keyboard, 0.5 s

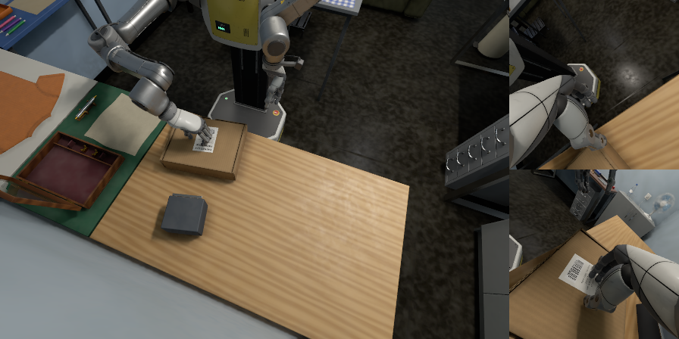R -204 727 476, -3 100 -1, 99 3 -16, 36, tips 14 24 134, 25 77 136, 6 77 136, -11 77 131. L 68 648 571, -21 85 -49, -34 -53 -78, 68, tips 12 -9 134, 25 -93 136, 7 -93 135, -12 -94 131. Base. Camera 812, 1 90 43, 100 -1 0

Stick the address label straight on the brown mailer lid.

R> a3 f6 s24 x1
